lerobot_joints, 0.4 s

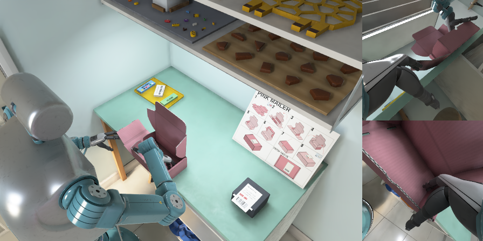R joints 49 19 -71 99 28 -98 62, 411 -85 835, -33 -20 -92, 94 -1 -34, 96, tips 15 -13 123, 22 106 124, 4 106 125. L joints -17 13 14 84 129 -52 -121, 378 265 792, 68 -41 -61, -52 31 -79, 96, tips 15 12 123, 21 -106 124, 4 -105 125. Torso joints 349. Base. Camera 4 -687 1962, 46 51 -73, 73 -69 -3
{"right_j1.pos": 49.5, "right_j2.pos": 19.5, "right_j3.pos": -71.4, "right_j4.pos": 99.1, "right_j5.pos": 27.8, "right_j6.pos": -98.4, "right_j7.pos": 62.2, "right_grip.pos": 100, "right_thumb_x.pos": 14.9, "right_thumb_y.pos": -12.7, "right_thumb_z.pos": 122.8, "right_index_x.pos": 21.9, "right_index_y.pos": 106.1, "right_index_z.pos": 124.0, "right_middle_x.pos": 4.3, "right_middle_y.pos": 106.0, "right_middle_z.pos": 125.1, "left_j1.pos": -16.6, "left_j2.pos": 12.8, "left_j3.pos": 13.8, "left_j4.pos": 83.8, "left_j5.pos": 128.8, "left_j6.pos": -51.6, "left_j7.pos": -121.1, "left_grip.pos": 100, "left_thumb_x.pos": 15.2, "left_thumb_y.pos": 12.1, "left_thumb_z.pos": 123.0, "left_index_x.pos": 21.1, "left_index_y.pos": -105.5, "left_index_z.pos": 124.3, "left_middle_x.pos": 4.1, "left_middle_y.pos": -105.3, "left_middle_z.pos": 125.3, "t1.pos": 348.9, "forward.pos": 0.0, "left.pos": 0.0, "turn_left.pos": 0.0}

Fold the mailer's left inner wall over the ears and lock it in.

{"right_j1.pos": 49.2, "right_j2.pos": 19.1, "right_j3.pos": -71.2, "right_j4.pos": 96.9, "right_j5.pos": 29.4, "right_j6.pos": -98.0, "right_j7.pos": 61.2, "right_grip.pos": 100, "right_thumb_x.pos": 15.8, "right_thumb_y.pos": -11.6, "right_thumb_z.pos": 123.5, "right_index_x.pos": 24.8, "right_index_y.pos": 113.7, "right_index_z.pos": 121.4, "right_middle_x.pos": 2.4, "right_middle_y.pos": 106.2, "right_middle_z.pos": 126.1, "left_j1.pos": -7.8, "left_j2.pos": 33.4, "left_j3.pos": 1.4, "left_j4.pos": 90.8, "left_j5.pos": 122.6, "left_j6.pos": -54.6, "left_j7.pos": -98.9, "left_grip.pos": 100, "left_thumb_x.pos": 14.8, "left_thumb_y.pos": 11.6, "left_thumb_z.pos": 123.5, "left_index_x.pos": 21.3, "left_index_y.pos": -106.4, "left_index_z.pos": 124.0, "left_middle_x.pos": 3.9, "left_middle_y.pos": -106.4, "left_middle_z.pos": 125.8, "t1.pos": 348.8, "forward.pos": -0.1, "left.pos": 0.0, "turn_left.pos": 0.0}
